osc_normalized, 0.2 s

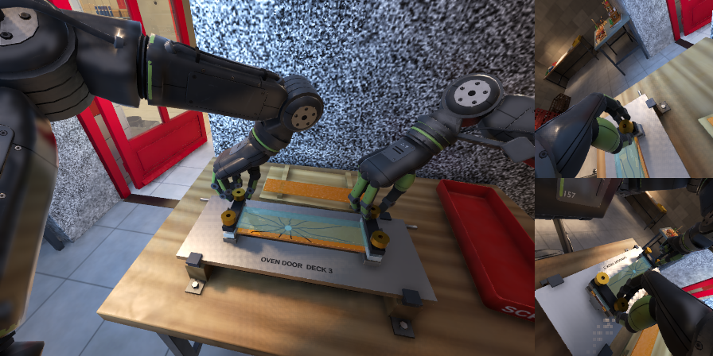R 441 -131 132, 1 0 -100, -38 93 0, 21, tips 14 29 124, 25 65 126, 6 66 126, -10 42 56, -22 41 51. L 441 139 131, -1 0 -100, 9 -100 0, 21, tips 14 -29 125, 24 -66 126, 5 -64 125, -9 -43 56, -22 -42 50. Base. Camera 108 16 430, 79 15 -60, 18 -98 0

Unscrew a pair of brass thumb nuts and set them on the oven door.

[0.003, -0.002, 0.001, -0.004, 0.007, -0.609, 0.40, 0.000, -0.023, 0.002, 0.001, 0.021, 0.001, -0.002, 0.023, 0.003, 0.000, 0.000, 0.000, 0.000, 0.000, 0.000, 0.003, -0.001, 0.001, -0.007, 0.002, -0.617, 0.40, -0.001, 0.024, 0.001, -0.001, -0.015, 0.001, -0.001, -0.023, 0.003, 0.000, 0.000, 0.000, 0.000, 0.000, 0.000, 0.000, 0.000, 0.000]
